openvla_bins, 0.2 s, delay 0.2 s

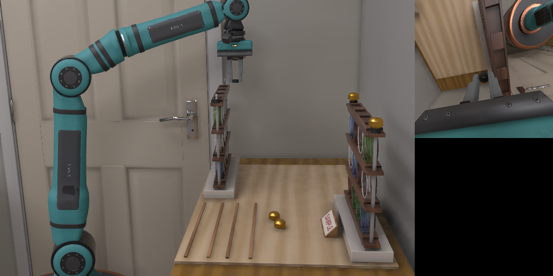R 92 -194 1765, 3 97 22, -99 1 10, 20. Camera 560, -3 -97 -23

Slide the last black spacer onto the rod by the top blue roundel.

121 124 151 128 128 128 0
